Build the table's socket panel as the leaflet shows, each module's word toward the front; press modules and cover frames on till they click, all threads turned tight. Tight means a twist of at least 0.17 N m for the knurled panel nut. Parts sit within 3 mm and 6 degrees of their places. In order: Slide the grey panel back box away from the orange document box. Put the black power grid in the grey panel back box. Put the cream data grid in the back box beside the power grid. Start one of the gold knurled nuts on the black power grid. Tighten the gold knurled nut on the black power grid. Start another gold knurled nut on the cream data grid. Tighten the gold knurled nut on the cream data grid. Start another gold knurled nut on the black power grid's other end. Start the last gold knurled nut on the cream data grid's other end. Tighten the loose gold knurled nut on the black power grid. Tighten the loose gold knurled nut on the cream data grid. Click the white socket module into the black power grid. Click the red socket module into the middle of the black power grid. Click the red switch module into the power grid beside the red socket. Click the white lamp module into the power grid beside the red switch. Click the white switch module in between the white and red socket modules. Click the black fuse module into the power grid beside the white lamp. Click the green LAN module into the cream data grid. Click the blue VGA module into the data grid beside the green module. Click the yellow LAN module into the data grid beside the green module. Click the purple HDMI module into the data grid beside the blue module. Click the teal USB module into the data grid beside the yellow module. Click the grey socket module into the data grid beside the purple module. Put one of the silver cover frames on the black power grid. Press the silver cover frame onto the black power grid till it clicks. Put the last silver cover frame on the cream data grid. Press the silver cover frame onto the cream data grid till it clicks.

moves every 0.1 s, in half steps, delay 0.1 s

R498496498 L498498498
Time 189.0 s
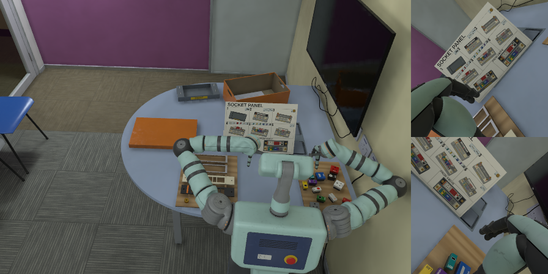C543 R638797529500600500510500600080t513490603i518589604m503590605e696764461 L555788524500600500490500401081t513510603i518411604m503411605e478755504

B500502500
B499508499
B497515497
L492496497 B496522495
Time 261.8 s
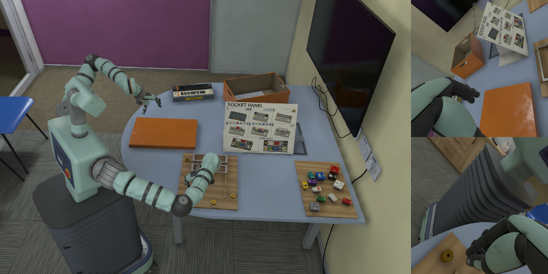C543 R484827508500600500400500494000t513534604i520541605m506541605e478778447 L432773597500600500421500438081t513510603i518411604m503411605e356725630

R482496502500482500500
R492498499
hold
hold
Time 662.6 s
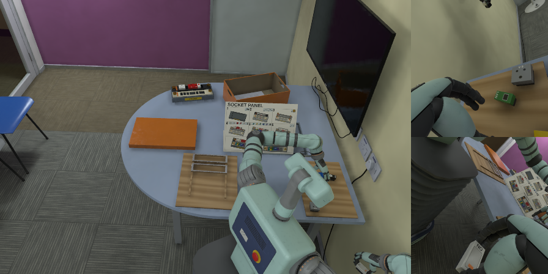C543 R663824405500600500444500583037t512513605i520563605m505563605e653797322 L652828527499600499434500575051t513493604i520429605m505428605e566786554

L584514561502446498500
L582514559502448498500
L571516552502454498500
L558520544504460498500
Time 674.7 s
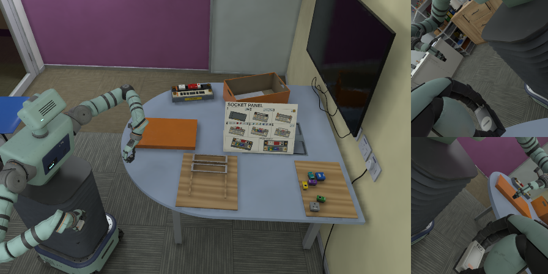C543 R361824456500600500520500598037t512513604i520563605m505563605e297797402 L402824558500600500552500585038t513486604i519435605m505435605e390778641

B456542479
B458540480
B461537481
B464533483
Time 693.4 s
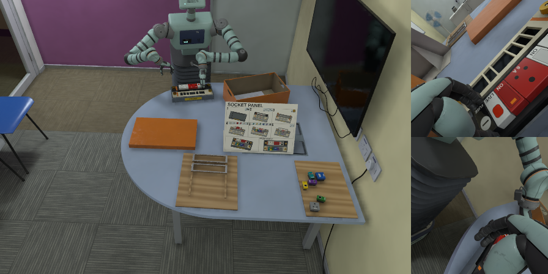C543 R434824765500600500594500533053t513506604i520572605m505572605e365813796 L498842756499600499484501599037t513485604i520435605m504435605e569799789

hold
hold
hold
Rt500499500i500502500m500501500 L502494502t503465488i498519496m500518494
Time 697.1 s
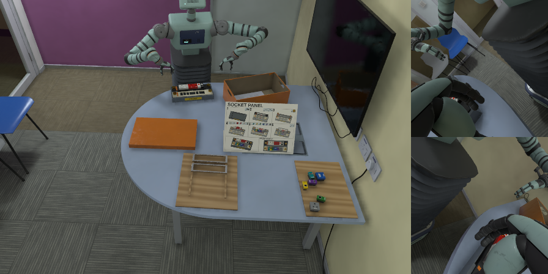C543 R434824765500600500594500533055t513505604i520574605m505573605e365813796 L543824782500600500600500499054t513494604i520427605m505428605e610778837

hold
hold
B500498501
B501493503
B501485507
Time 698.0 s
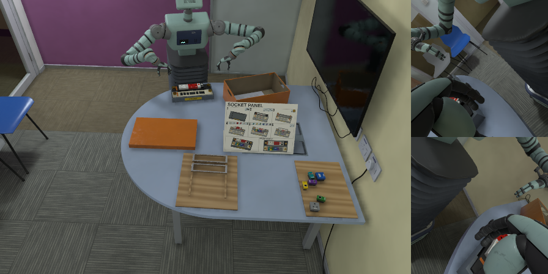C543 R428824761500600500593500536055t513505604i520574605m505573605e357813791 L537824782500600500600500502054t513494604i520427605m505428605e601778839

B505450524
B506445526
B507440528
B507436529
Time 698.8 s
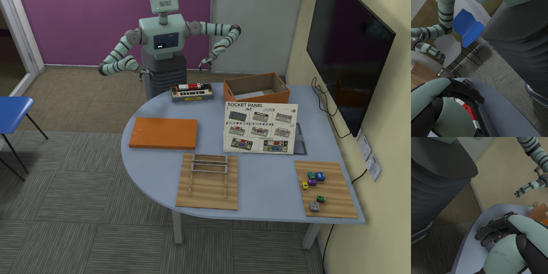C543 R398824739500600500586500551055t513505604i520574605m505573605e323813756 L501824777500600500598500519054t513494604i520427605m505428605e556778844

B508431532
B508433531
B507435530
L500498502 B507438528
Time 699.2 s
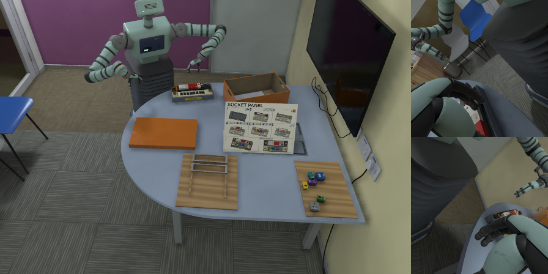C543 R382824723500600500581500559055t513505604i520574605m505573605e306813733 L481824771500600500596500528054t513494604i520427605m505428605e529778843

B507443527
B506449524
B504454521
B504460519
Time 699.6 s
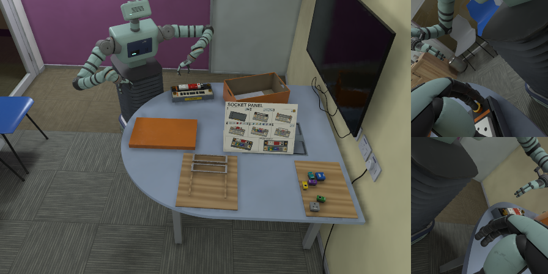C543 R369824708500600500576500566055t513505604i520574605m505573605e293813712 L464824764500600500593500536054t513494604i520427605m505428605e506778841

B503467516
B502475512
B502483508
B501490504
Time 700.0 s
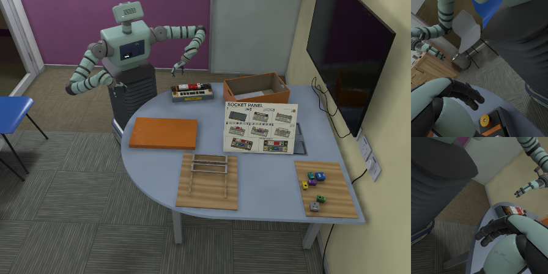C543 R363824699500600500572500569055t513505604i520574605m505573605e287813700 L454824760500600500591500540054t513494604i520427605m505428605e493778839

B501496502
B502495502
B503488505
B505481508
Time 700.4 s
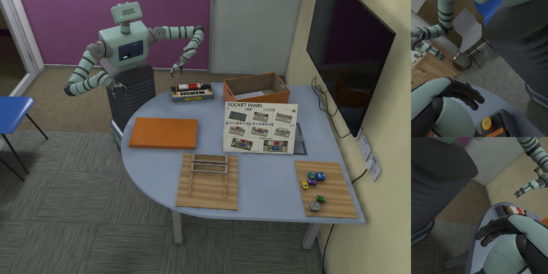C543 R362824697500600500571501570055t513505604i520574605m505573605e285813695 L453824760500600500591501542054t513494604i520427605m505428605e489778837

B508475510
B510468513
B511462516
B513457518
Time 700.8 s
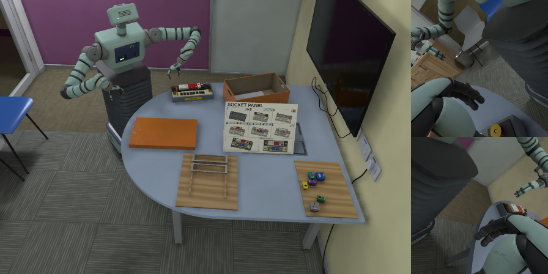C543 R358824687500600500569500573055t513505604i520574605m505573605e280813681 L446824753500600500589500545054t513494604i520427605m505428605e479779831

B515452520
B516447522
B517443524
B519439525
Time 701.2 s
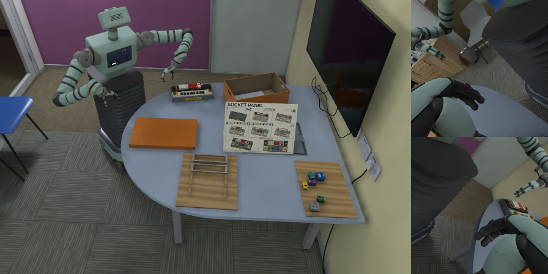C543 R352824672500600500565500576055t513505604i520574605m505573605e276813664 L437824743500600500587500550054t513494604i520427605m505428605e467779824

B520437526
B520434527
B521433528
B521432528
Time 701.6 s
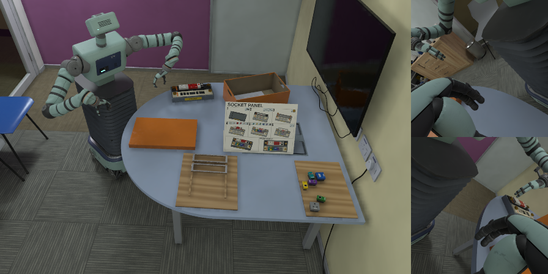C543 R345824649500600500558500581055t513505604i520574605m505573605e270813635 L424824726500600500583500556054t513494604i520427605m505428605e447779810

B521432528
B521432528
B521433528
B520436527
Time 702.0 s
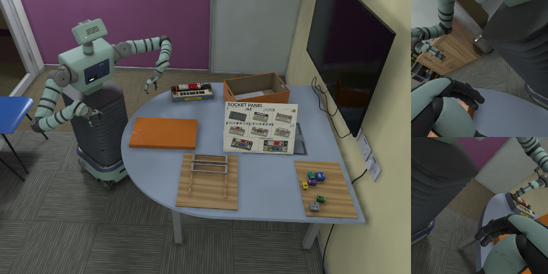C543 R340824624500600500551500586055t513505604i520574605m505573605e266813604 L412824708500600500577500563054t513494604i520427605m505428605e428778793

B519438525
B518441524
B517445523
B516449521
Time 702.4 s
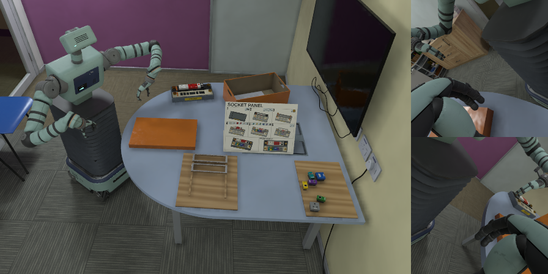C543 R337824601500600500544500590055t513505604i520574605m505573605e265813575 L402824689500600500572500569054t513494604i520427605m505428605e411778776

B514454519
B512460517
B510466514
B509471512
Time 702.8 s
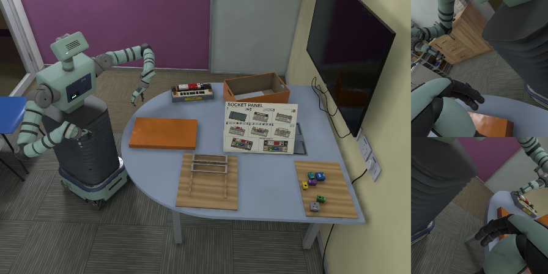C543 R336824583500600500539500592055t513505604i520574605m505573605e266813553 L395824675500600500568500573054t513494604i520427605m505428605e400778763

B507477509
B504484506
B502491504
B502496502
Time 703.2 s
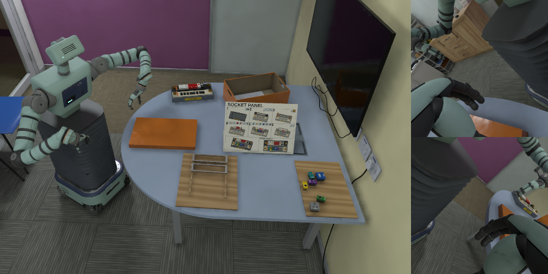C543 R335824574500600500536500593055t513505604i520574605m505573605e266813542 L393824668500600500566500575054t513494604i520427605m505428605e394778755

B503496502
B505491504
B509484507
B513477510
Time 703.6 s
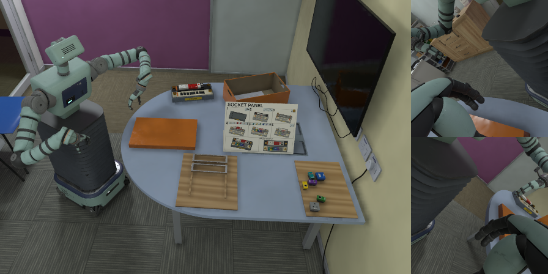C543 R336824573500600499535501594055t513505604i520574605m505573605e267813539 L393824667500600499565501576054t513494604i520427605m505428605e393778753

B516471513
B519466515
B522461517
B525457519
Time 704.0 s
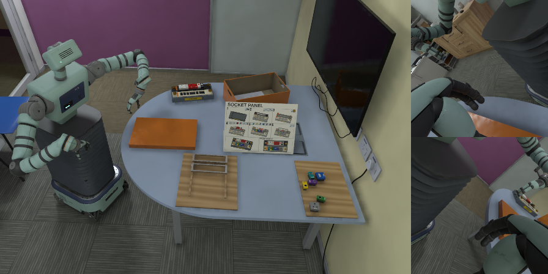C543 R340824560500600500532500595055t513505604i520574605m505573605e272813524 L392824657500600500562500578054t513494604i520427605m505428605e390779743

B527452521
B529449523
B532445524
B533443525
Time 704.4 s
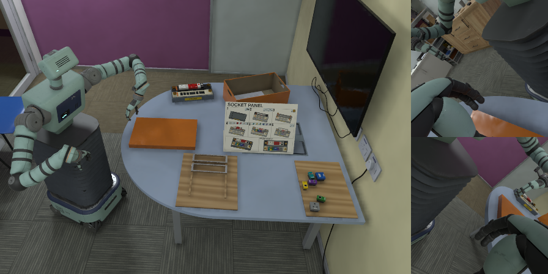C543 R346824540500600500526500597055t513505604i520574605m505573605e281813500 L393824640500600500557500582054t513494604i520427605m505428605e385779726

B534441526
B535439527
B536438527
B536438527
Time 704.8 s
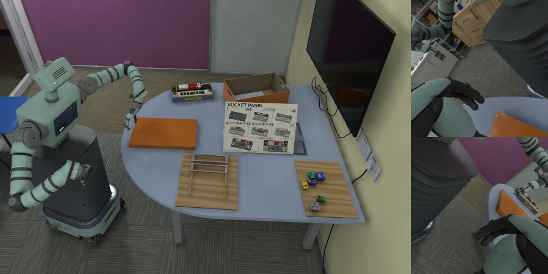C543 R358824512500600500517500599055t513505604i520574605m505573605e299813463 L395824616500600500549500587054t513494604i520427605m505428605e379778698

B536439527
B535440527
B534441526
B532444525
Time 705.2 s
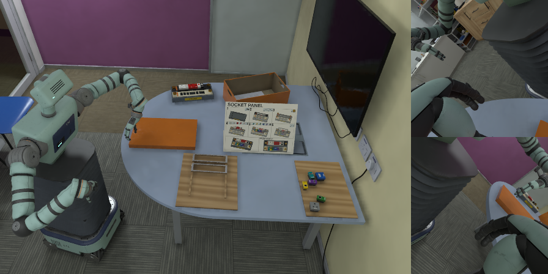C543 R369824491500600500510500600055t513505604i520574605m505573605e311813441 L399824597500600500543500590054t513494604i520427605m505428605e377778681

B530447523
B528450522
B527454520
B524458518
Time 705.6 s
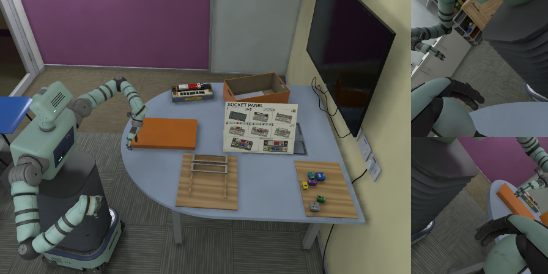C543 R382824470500600500502500600055t513505604i520574605m505573605e328813416 L403824578500600500536500593054t513494604i520427605m505428605e375778660

B521463516
B518468514
B515474512
B511480509
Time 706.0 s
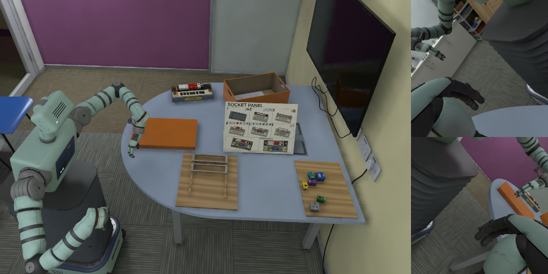C543 R393824455500600500497500600055t513505604i520574605m505573605e343813397 L408824564500600500531500595054t513494604i520427605m505428605e376778644

B508486506
B505492504
B502496502
B503496502
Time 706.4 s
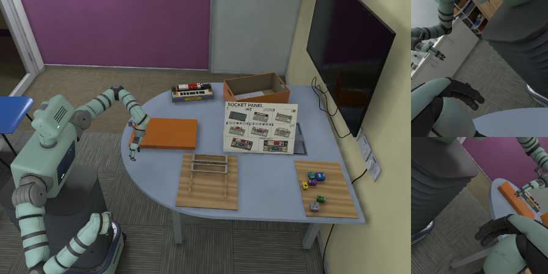C543 R396824451500600500495500600055t513505604i520574605m505573605e346813393 L410824560500600500529500596054t513494604i520427605m505428605e376778640

B508492504
B513487507
B517482510
B522477512
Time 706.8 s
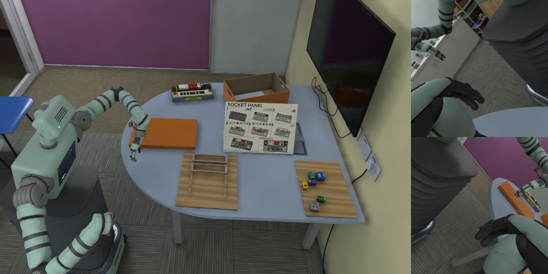C543 R399824449500600500494501600055t513505604i520574605m505573605e350813390 L412824559500600499528500596054t513494604i520427605m505428605e377779637

B527472514
B530468516
B534465519
B538461521
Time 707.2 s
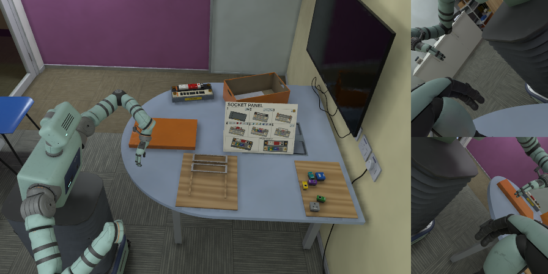C543 R412824439500600500490500599055t513505604i520574605m505573605e366813379 L420824549500600500524500597054t513494604i520427605m505428605e382779627

B541458522
B544455523
B546453525
B547451526
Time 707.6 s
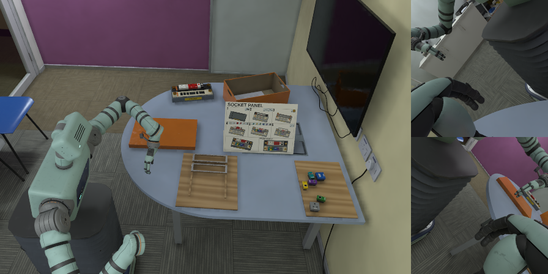C543 R436824424500600500482500598055t513505604i520574605m505573605e398813358 L435824535500600500516500599054t513494604i520427605m505428605e393779607

B549450526
B550450527
B550449527
B550449527
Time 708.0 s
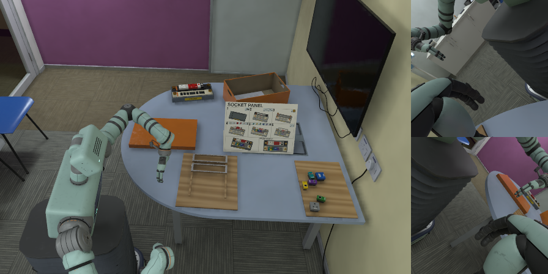C543 R459824412500600500475500597055t513505604i520574605m505573605e422813346 L450824522500600500509500600054t513494604i520427605m505428605e401778594

B549450526
B548451526
B546452525
B544455524
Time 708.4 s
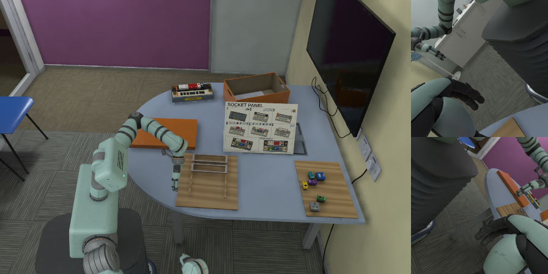C543 R490824399500600500466500594055t513505604i520574605m505573605e462813328 L471824508500600500500500600054t513494604i520427605m505428605e417778573

B542457523
B539460521
B535464519
B532467517
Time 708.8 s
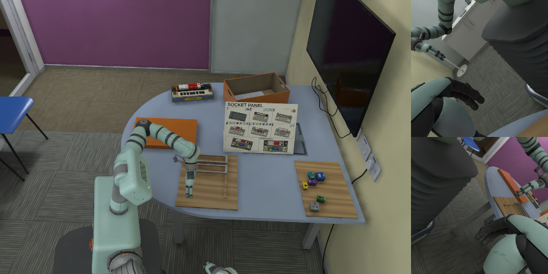C543 R513824391500600500460500592055t513505604i520574605m505573605e490813319 L487824499500600500493500600054t513494604i520427605m505428605e428778560

B528471515
B523476513
B519480510
B515485508
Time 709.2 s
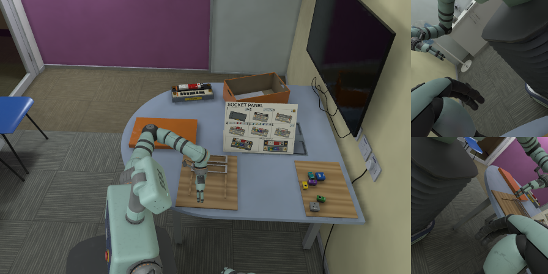C543 R528824388500600500456500590055t513505604i520574605m505573605e504813315 L497824494500600500489500599054t513494604i520427605m505428605e434778554

B510490506
B504495503
B503497501
B508496503
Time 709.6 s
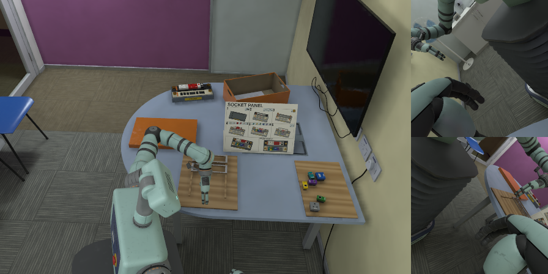C543 R534824386500600500455500589055t513505604i520574605m505573605e511813313 L502824492500600500488500599054t513494604i520427605m505428605e437778551

B516493507
B524490511
B531486514
B538483517
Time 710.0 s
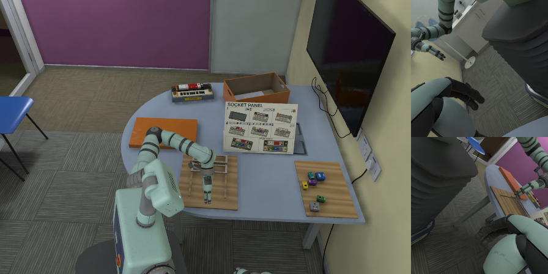C543 R540824388500600500453500588055t513505604i520574605m505573605e521813314 L506824493500600500486500599054t513494604i520427605m505428605e442779550

B544480520
B550477523
B555476525
B559475526
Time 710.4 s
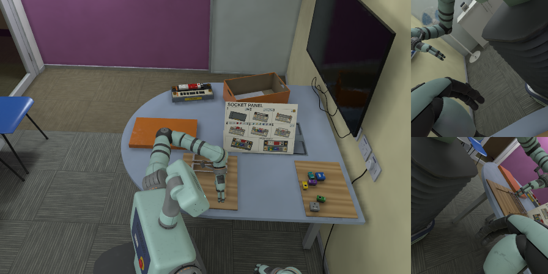C543 R566824393500600500447500585055t513505604i520574605m505573605e556813319 L525824495500600500479500598054t513494604i520427605m505428605e459779548

B561473527
B563472529
B563472529
B562473528
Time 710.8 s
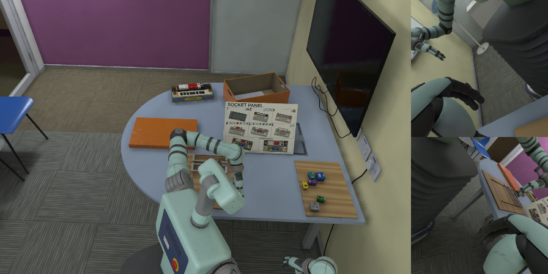C543 R593824401500600500441500580055t513505604i520574605m505573605e584813325 L544824500500600500471500596054t513494604i520427605m505428605e472779547

B561474527
B558475526
B555476525
B550478523
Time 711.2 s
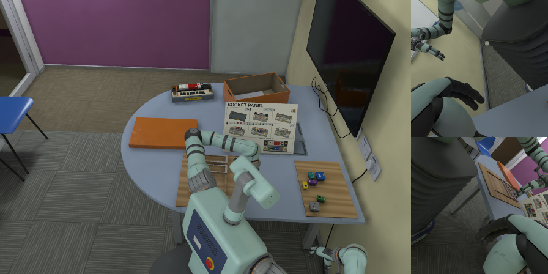C543 R623824412500600500434500575055t513505604i520574605m505573605e619813336 L566824506500600500464500593054t513494604i520427605m505428605e489778548

B544480520
B538483517
B531486514
B523489510
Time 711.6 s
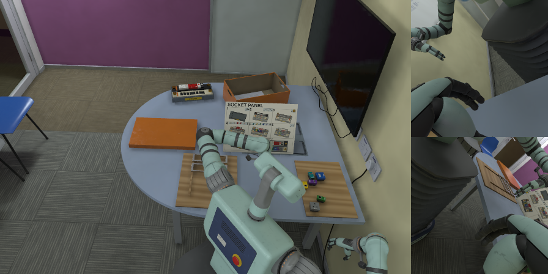C543 R646824423500600500429500571055t513505604i520574605m505573605e649813347 L582824513500600500457500590054t513494604i520427605m505428605e504778549

B515493507
B507497503
hold
B501499500
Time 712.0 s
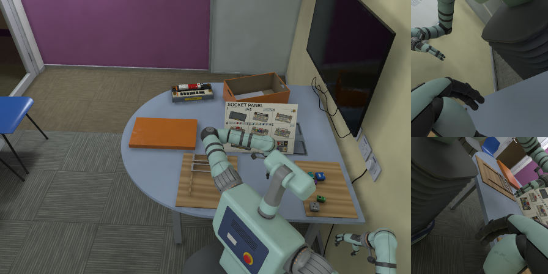C543 R652824426500600500428500569055t513505604i520574605m505573605e655813349 L587824515500600500456500590054t513494604i520427605m505428605e507778550

B502499501
B502499502
B503498502
B505498502
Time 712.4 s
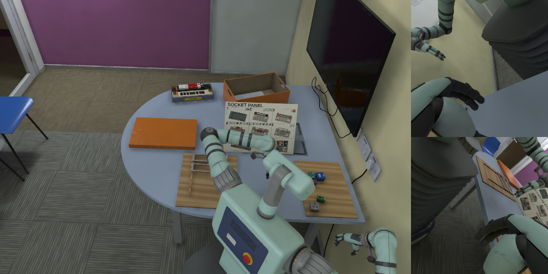C543 R652824426500600500428500569055t513505604i520574605m505573605e656813350 L587824515500600500455500590054t513494604i520427605m505428605e507778550

B506498502
B506497503
B507497503
B507497503
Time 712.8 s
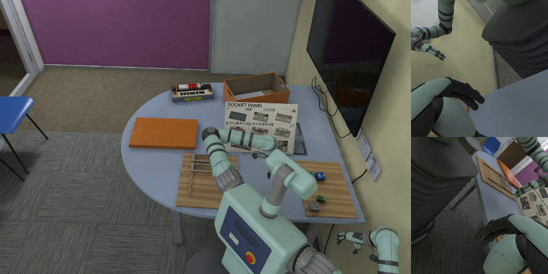C543 R655824428500600500427500569055t513505604i520574605m505573605e659813351 L589824516500600500455500589054t513494604i520427605m505428605e509778550

B508496504
B509496504
B509496504
B509495504
